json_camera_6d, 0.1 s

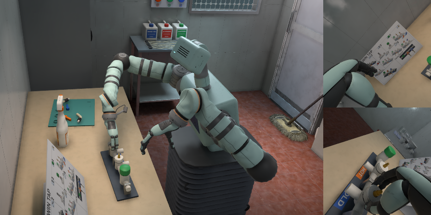R -214 168 1441, -9 85 51, 23 52 -82, 29, tips 12 19 104, 21 60 105, 5 61 105. L -12 132 1052, -7 86 51, 96 -8 28, 81, tips 13 10 103, 18 -89 104, 3 -90 105. Base. Camera 973, 8 -86 -50
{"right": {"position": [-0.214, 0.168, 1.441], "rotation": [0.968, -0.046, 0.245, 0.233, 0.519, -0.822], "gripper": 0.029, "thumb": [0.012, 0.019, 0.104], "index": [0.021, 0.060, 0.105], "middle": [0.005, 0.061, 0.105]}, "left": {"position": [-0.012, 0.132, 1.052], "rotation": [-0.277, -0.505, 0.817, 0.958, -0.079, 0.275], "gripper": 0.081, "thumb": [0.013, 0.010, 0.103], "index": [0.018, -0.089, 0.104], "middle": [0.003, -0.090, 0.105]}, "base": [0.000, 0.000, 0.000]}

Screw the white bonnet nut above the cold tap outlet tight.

{"right": {"position": [-0.214, 0.168, 1.441], "rotation": [0.986, 0.144, -0.079, -0.141, 0.495, -0.857], "gripper": 0.014, "thumb": [0.015, 0.041, 0.097], "index": [0.019, 0.049, 0.102], "middle": [0.005, 0.049, 0.101]}, "left": {"position": [-0.012, 0.132, 1.052], "rotation": [-0.277, -0.505, 0.818, 0.958, -0.079, 0.276], "gripper": 0.081, "thumb": [0.013, 0.010, 0.103], "index": [0.018, -0.089, 0.104], "middle": [0.003, -0.090, 0.105]}, "base": [0.000, 0.000, 0.000]}
